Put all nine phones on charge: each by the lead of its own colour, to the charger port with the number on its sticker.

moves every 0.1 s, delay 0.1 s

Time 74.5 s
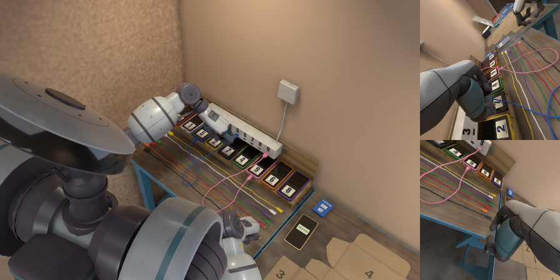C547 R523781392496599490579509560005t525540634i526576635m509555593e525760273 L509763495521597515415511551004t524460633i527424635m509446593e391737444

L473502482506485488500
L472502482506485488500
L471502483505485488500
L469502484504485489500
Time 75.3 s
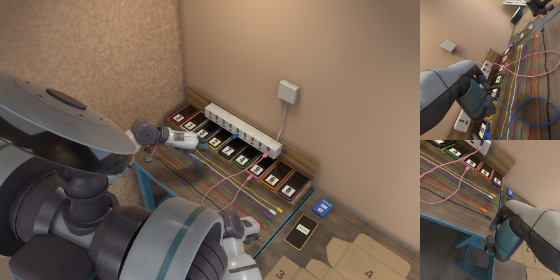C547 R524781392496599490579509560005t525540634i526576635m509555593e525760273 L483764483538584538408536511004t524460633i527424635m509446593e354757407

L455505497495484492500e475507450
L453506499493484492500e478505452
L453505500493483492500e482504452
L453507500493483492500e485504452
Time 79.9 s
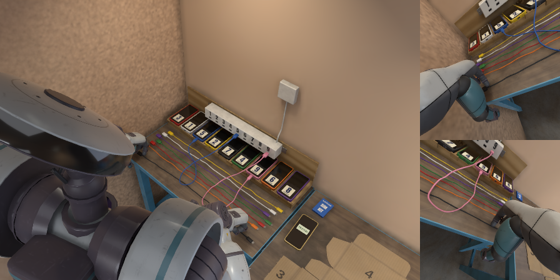C547 R515789405497600491579508560048t521512652i521606654m509555593e518766285 L417790496492600495445491417047t521488652i522395654m509445593e352764385

hold
Rt500501499i500496497 Lt500500499i500502497
R501497499t501504494i501494491 L499497501t500496494i501505491
R503492500500500500500t502508486i502492486 L500492503501499499500t502492486i503508486
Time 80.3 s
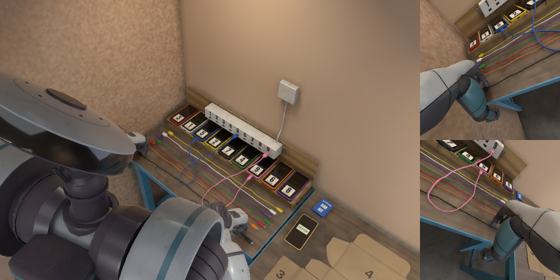C547 R515789405497600491579508560046t521512652i521603653m509555593e518766285 L417790496491599494446490417045t521488652i521397653m509445593e352764385

R509491497503500498500t502510483i503492486e508495492 L500491504503499497500t503490483i503508486
R512497492506501496500t501509488i502492491e511491479 L498497503504500495500t502491487i502508491
R514501489507501495500t501509494i502491496 L497501503505500494500t500491494i501509496
R513503489507501495500t500509498i501491499 L496502503505499493500t499491498i501510499
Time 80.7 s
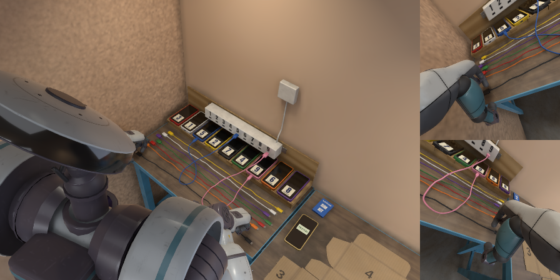C547 R519786404500600495580503560028t524524635i525591636m509555593e521764281 L417787498495600498446495416028t525476635i525409636m509445593e351764384

R510502492506500496500t500507499i501490500 L496502503504499495500t500493500i501505500
R507502494504500497500t500505500i501495500 L497502503503500496500i501505500
Rt500505500i500495500 L499502501502500498500t500499500i500504500
Rt500502500i500499500 Li500503500
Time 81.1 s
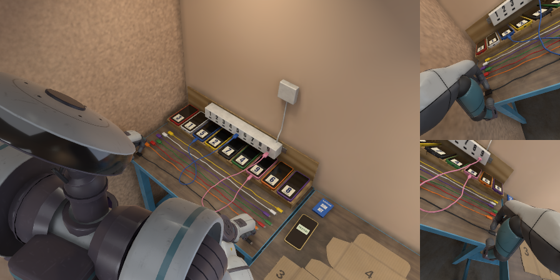C547 R523787401505600503580494560014t524533633i526580635m509555593e523760272 L416788499503600503446505416015t524467634i526418635m509445593e350764379

Rt500501498i501493498m500500499 Lt500498500
Rt500498500i500499500m500500501 Lt500496500
Rt500501500m500500501 Lt501498499i501503499m500500499
Rt500504501 Li500501500
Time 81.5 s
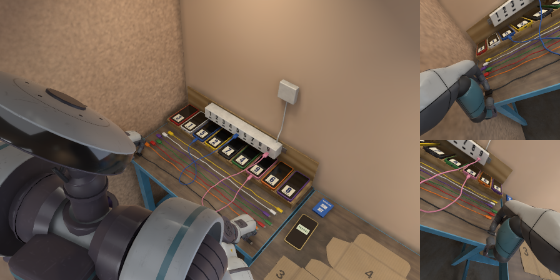C547 R524787400506600504580493559009t524536632i527575634m509554592e523760271 L416788499504600504447506416011t524465634i526420635m509445593e350764379

Rt500502500i500498500 Li500501500
Rt501508497i502491496m500500497 Lt500499500i500499500
Rt500501500i500501500m499500500 Li500499500m500500501
Rt500500501
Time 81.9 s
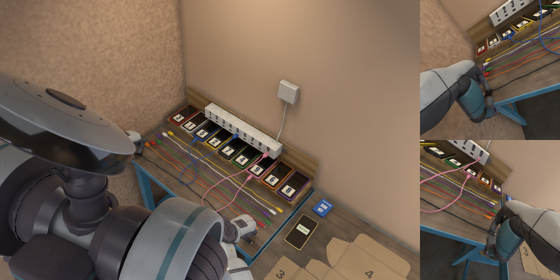C547 R524787400506600504580493559004t524539632i527573634m509555592e523760271 L416788499504600504447506416010t525464633i526422635m509445592e350764379

R502501500i499505502m500500501 L501501501
R509506503500497500500 L505506506e508502503
R516511506500494500500 L510512510
R518514507500494500500 L512515511500501500500
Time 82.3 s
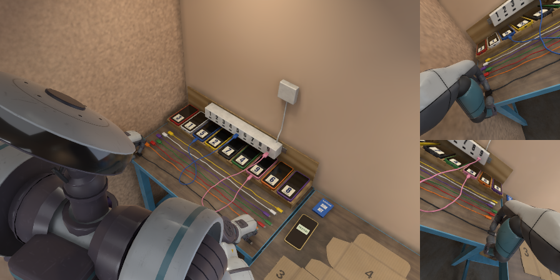C547 R525788401506600504579493561006t524539633i527577635m508555593e525759271 L417789500504600504447506416009t525463633i526421635m509446593e351765379

R516514506500494500500 L509515509
R509512503 L504512505
R503510500 L501510501
R499506499
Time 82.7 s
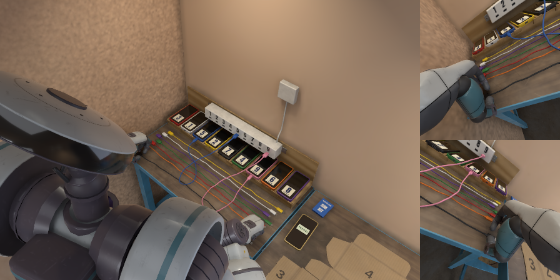C547 R531794403506600503574494567006t524539633i527577635m509555593e531756270 L421795504504600504446505416009t525463633i526421635m509445593e355765382

R500503500
L500502500
Lt500500501
Lt499501502
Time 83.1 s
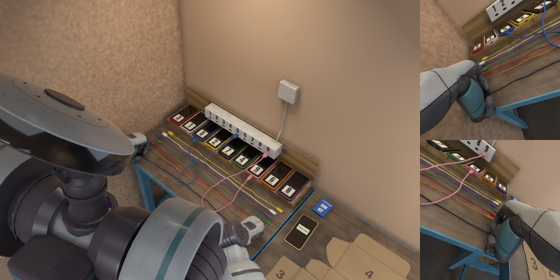C547 R531795403505600504574493567005t524540633i527577635m509555593e531756270 L421796504504600504446506416008t525462632i526421635m509445593e355765381

R500502500500500500500t500499501
hold
Ri499501501
Rt500501501i500499501 Lt500500501i500501500
Rt500504501i500496501 Lt500496500i500505500
R501503500i501495500
Rt500504500i501495500 Li501505500
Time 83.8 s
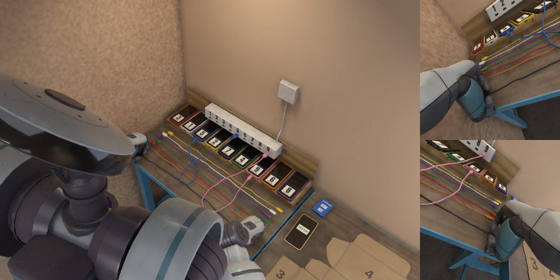C547 R531795403505600504574493567002t524542633i527574635m509554593e531756269 L420796504504600504446505416005t524460633i526424635m509445593e355765381

Rt500503500i501495500 L501502501t500498501i501504501
R500503500t500498500i499500500 Lt500498501i501504501
Rt500501499i500498499m500500499 Lt500497500i500504500
Rt500502499i500497499m500500498 Lt500496500i500505500
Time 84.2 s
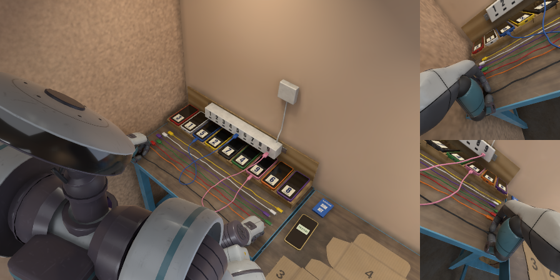C547 R531795403505600504574493567000t524544633i527571635m509554593e531756269 L421796504504600504446506416000t524457633i528429635m509445593e355765381

Rm500500497 Lt500496500i500505500
Lt500496501
Lt500499499i500501499m500500499
Lt501497499i501503499m500500497
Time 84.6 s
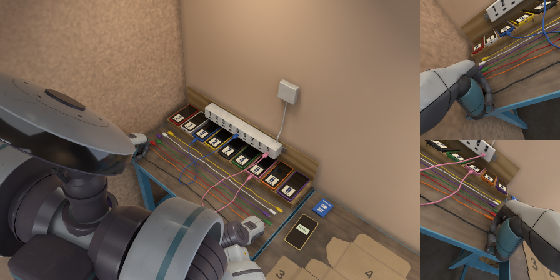C547 R531795403505600504574493567000t524544632i527571635m509555590e531756269 L421796504504600504446506416000t524454633i528433635m509445593e355766381

hold
Lm500500497
hold
hold
hold
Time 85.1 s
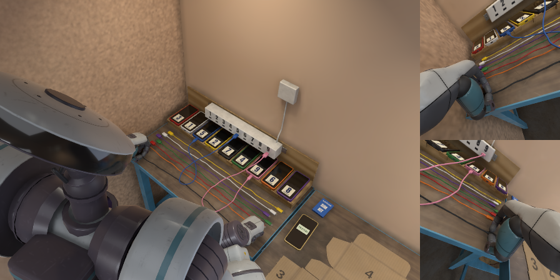C547 R531795403505600504574493567000t524544632i527571635m509555590e531756269 L421796504504600504446506416000t524453633i528434635m509445589e355766381

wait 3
R499502499e504498499
R499499500e504499500 L500498500
R498494499500500500500 L500494498
R494488495501502499500 L497488494501499499500
R488484490503504497500t501504499i501496498m500500499 L492484489503498497500t500497499i500503499m500500499
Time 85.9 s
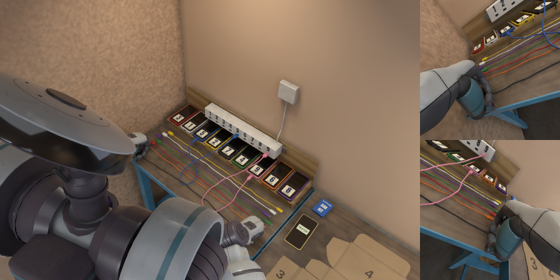C547 R531794403505600504574493567000t524544633i527570635m509555590e532756269 L421795504504600504446506416000t524453633i528434635m509445589e355766381

R480483482505507496500 L485482480504497495500
R474482477506509495500t501505498i501495498m500500498 L481480474505497494500
R476483479505508495500t501506498e472501482 L482482476505497495500i500504498
R482488485504506496500i501494497e480500487 L487488482504498496500
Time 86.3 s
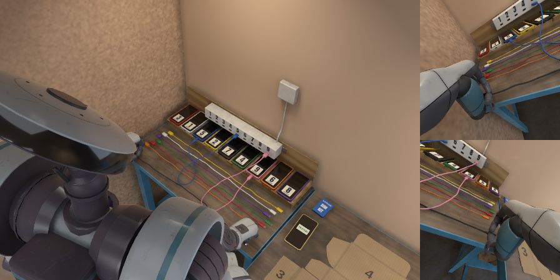C547 R524787397510599510579485559000t524544633i527570635m509555588e522757263 L416787497510599510450514415000t524453633i528434636m509445588e350766371

R491495492502504498500t501507497i501493497m500500499 L495495492502499498500i501504498
L499500498
hold
Rt501508496i502492495m500500499
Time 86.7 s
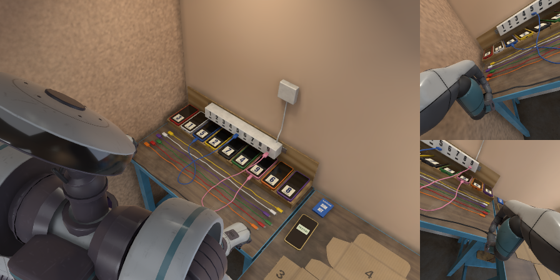C547 R519783393515598514582480553000t524544633i527570636m509555587e516757259 L412784492513598514452519414000t524453633i528434636m509445588e348765363

hold
Rt501509496i502491495m500500499
R500500500
Rt501511495i501490494m500500499
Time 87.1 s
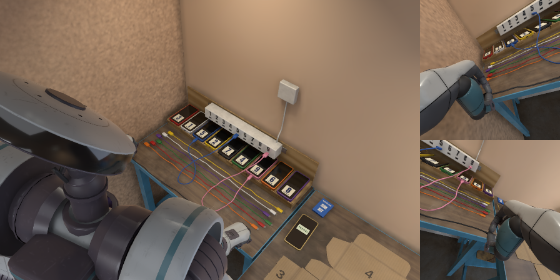C547 R519783393515598514582480553000t525544633i528570636m509555586e516757260 L412784492513598514452519414000t524453633i528435636m509445588e347765364

L500501500
hold
Rt501512494i502488493m500500499
L500501500
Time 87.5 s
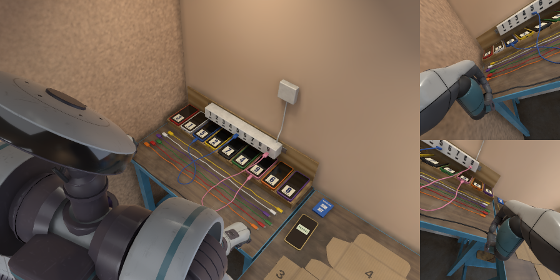C547 R519783393515598514582480554000t525544633i527570635m509555585e516757260 L412784492513598514452519414000t524453633i528434636m509445588e347765364

Rt502513493m500500499
Rt502514493i503487492m500500499 L500501500
hold
hold
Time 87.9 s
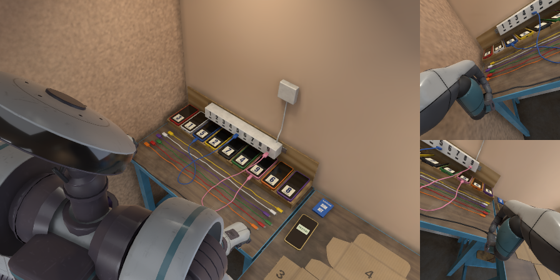C547 R519783393515598514582480554000t525544633i528570636m509555584e516757260 L412784492513598514452519414000t524453633i528435636m509445588e347765364

Rt501515492i502485491m500500499
R499498506499497500500 L506497502499501500500
R497493518498493501500t501516491i502484490m500500499 L517490506496504499500e507501522
R496488531497488501500 L529482512494507499500
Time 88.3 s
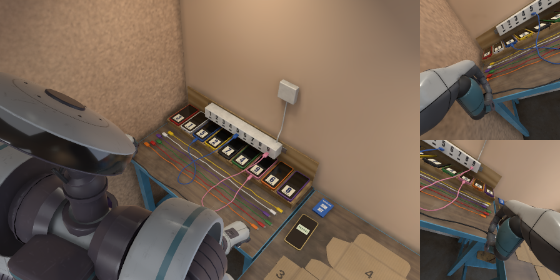C547 R519782394514598513580481556000t525545633i529570636m509555583e517757261 L414783493513598513451518415000t524453633i528435636m509445588e348765364

R494486541496484502500 L538478517492509499500
R493484546496482503500t502518490i504483489m500500499e526510551 L541477518492512499500
R492482547496482503500e527508555 L539478516494515500500
R492482545496481503500 L536481512498517500500
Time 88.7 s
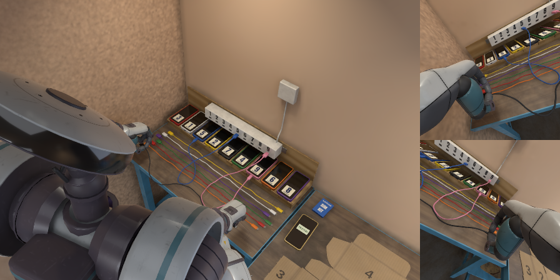C547 R516776412510599510566486574000t525545633i527570636m509555582e525762278 L430774499515599501439510422000t524453633i528435636m509445588e353764385

R492483543496481503500t502519489i504481488m500501499 L531484510501518500500
R492485541497481503500 L527490507503518500500
R493488539498481502500 L524492507504518500500e507492525
R493492535498481502500t503520488i504480486m500500499 L521494506505518500500
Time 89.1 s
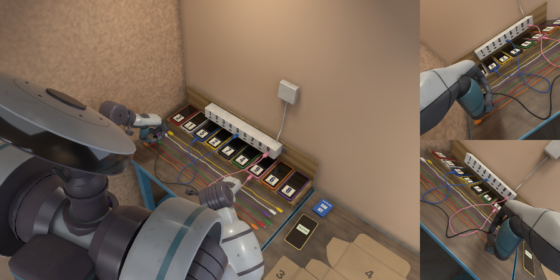C547 R512770429506600506544493590000t525545633i527570636m509556581e535763300 L443768503514599499420510440000t524453633i528435636m509445588e356759402

R493494532499481502500 L520494505506518500500
R493496530499481502500t503521488i504479486m500500499 L518495504506517500500
R493497529500481501500 L518495504506517500500
R493498528500481501500t503522487i505478485m500500499 L517496504506517500500
